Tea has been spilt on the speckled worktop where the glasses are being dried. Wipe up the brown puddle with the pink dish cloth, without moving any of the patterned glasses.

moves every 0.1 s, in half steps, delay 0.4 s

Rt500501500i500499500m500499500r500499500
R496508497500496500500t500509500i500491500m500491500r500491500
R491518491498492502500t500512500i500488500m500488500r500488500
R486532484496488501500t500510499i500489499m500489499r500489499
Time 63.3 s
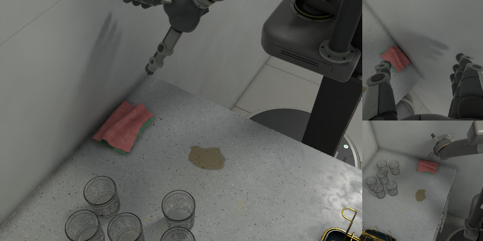C551 R468657448426566516481457589152t500408676i530590678m500590678r470590678e580563497

R483542479493484503500t500508499i500490499m500490499r500490499
R480552475491480503500t500507500i500489500m500489500r500489500
R478558472491478503500t500507500i500488500m500488500r500488500
R478560472493478505500t500507500i500488500m500488500r500488500
R482560475493480503500t500507499i500488500m500488500r500488500
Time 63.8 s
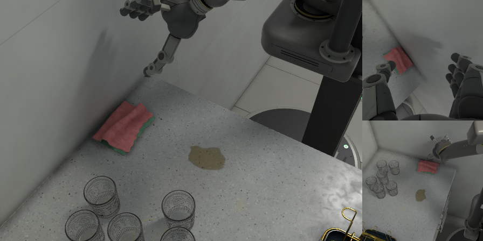C551 R465665443424565506473460588128t500422676i530573678m500573678r470573678e577564495

R483558477493480503500t500508499i500488500m500488500r500488500
R483558479493482503500t500509500i500488500m500488500r500488500e450516484
R485562479491482503500t500510500i500488500m500488500r500488500e434520494
R483566479491482503500t500511500i500495500m500495500r500495500e426524497
R483570477491480503500t500511500i500495500m500495500r500495500
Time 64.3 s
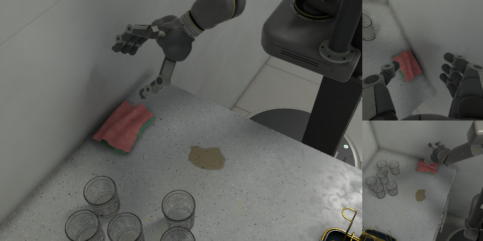C551 R459680436423563489459463583102t500431676i530556678m500556678r470556678e567566488

R483574477491480503500t500511500i500496500m500496500r500496500
R485572479493482503500t500510500
R488564484493486503500t500502500
R492552487494488501500t500509499i500494499m500494499r500494499
R493540491496490501500t500505500i500499500m500499500r500499500
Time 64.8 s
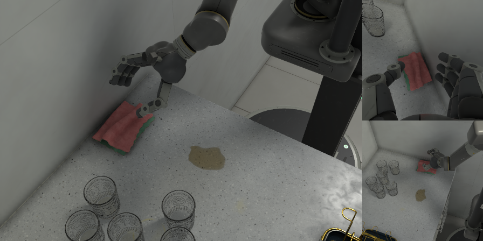C551 R455699430425560473446467577076t500446676i530545678m500545678r470545678e546574486

R495526495t500508499i500497500m500497500r500497500
R498512498t500501500i500502500m500502500r500502500
Ri500502500m500502500r500502500
hold
hold
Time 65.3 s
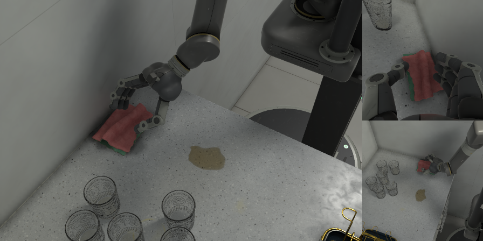C551 R452712427427558463439469573062t500456676i530541678m500541678r470541678e531584486

R500500502
R496504501
R493508503
R493508503
R493506503
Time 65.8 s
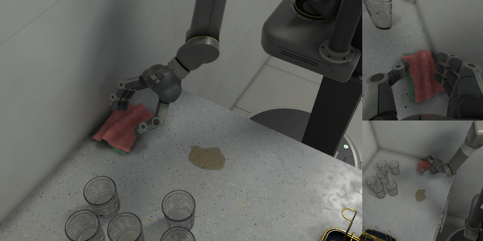C551 R452713427427558463439469573064t500455676i530543678m500543678r470543678e531584486

R493506503
R493508503
R493508503
R493506503
R493506503
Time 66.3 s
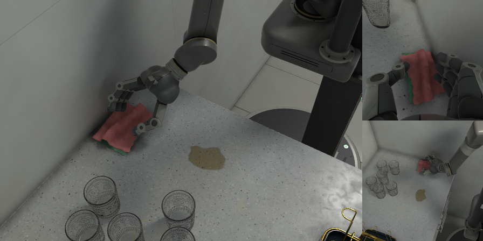C551 R450715428427558463439469573064t500455676i530543678m500543678r470543678e528586487

R493508503
R496510501
R496510501500498500500
R496508501
R498508502
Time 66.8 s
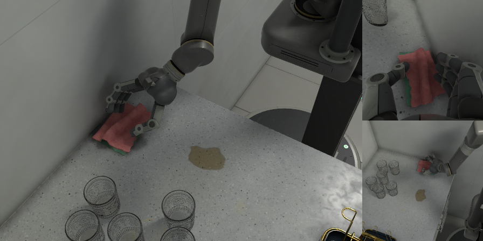C551 R449717428427558463439469573064t500455676i530543678m500543678r470543678e526588487

R500510502
R498510502
R498510500
R500510500
R500510500
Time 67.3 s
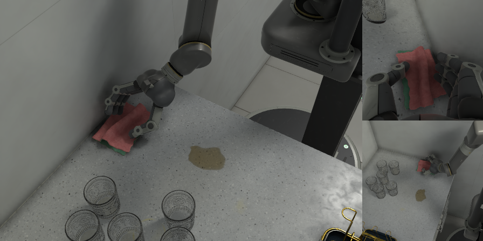C551 R448720429427558463438469573064t500455676i530543678m500543678r470543678e524590487

R500500500
R500498502
Rt500498501
Rt500498501
hold
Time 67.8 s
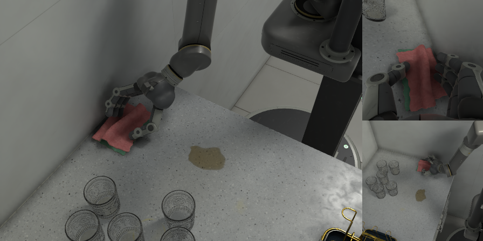C551 R447721429428558462438470573063t500456675i530543678m500543678r470543678e522591487

Rt500498500
Rt500502500i500498500m500498500r500498500
R500502500t500505500i500495500m500495500r500495500
R500504500
Rt500505500i500495500m500495500r500495500
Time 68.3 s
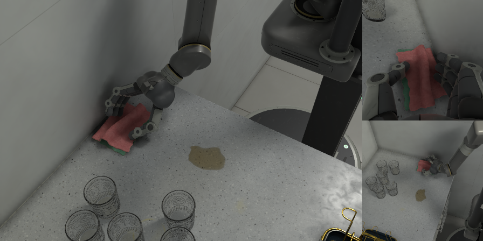C551 R447721429427558462438470573064t500455676i530543678m500543678r470543678e523591487

Rt500505500i500495500m500495500r500495500
Rt500505500i500495500m500495500r500495500
Rt500505500i500495500m500495500r500495500
Rt500505500i500495500m500495500r500495500
Rt500505500i500496500m500496500r500495500
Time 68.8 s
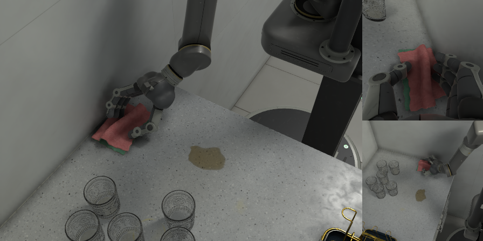C551 R447721429428558462438470573051t500462676i530536678m500536678r470536678e522591487

Rt500505500i500496500m500496500r500495500
Rt500505500i500496500m500496500r500495500
Rt500505500i500496500m500496500r500495500
Rt500505500i500496500m500496500r500495500
Rt500505500i500496500m500496500r500494500
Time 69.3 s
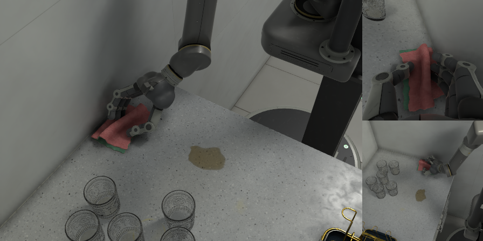C551 R447721429427558463438469573038t500468676i530530678m500530678r470531678e522591487

Rt500505500i500496500m500496500
Rt500505500i500496500m500496500r500494499
Rt500505500i500496500m500496500r500493499
Rt500505500i500496500m500496500
Rt500505500i500496500m500496500r500497499
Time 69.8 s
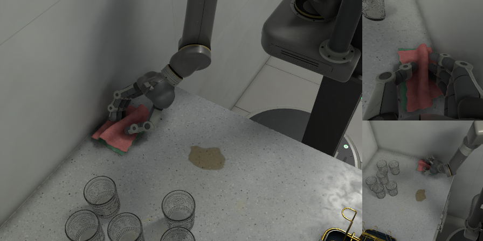C551 R447721429427558463438469572024t500476676i530523678m500523678r470527679e522591487

Rt500505500i500496500m500496500r500499499
Rt500505500i500496500m500496500
R500502500t500505500i500496500m500496500r500499500
Rt500505500i500496500m500496500r500499500
Rt500505500i500496500m500496500
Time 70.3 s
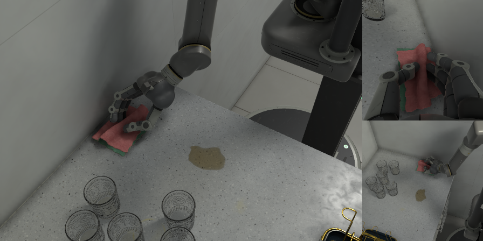C551 R447721429427558463438469572011t500483676i530517678m500517678r470526678e523591487

Rt500505500i500496500m500495500
R500500500t500505500i500496500m500494500
Rt500506500i500496500m500493499
R500500500t500502499i500495500m500497499
R500498500i500495500
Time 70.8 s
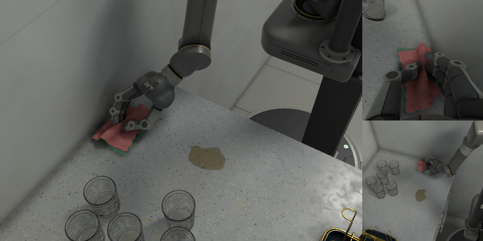C551 R447721429427558463438469572004t500488676i530512678m500515679r470526678e522591487

R502488500i500495500
R504474499t500506498i500500499m500494498
R504458499498500500500t500515493i500496497m500489496r500494498
R507444497t500524488i500492495m500485493r500489496
R509428497498500498500t500527485i500490495m500482492r500488496
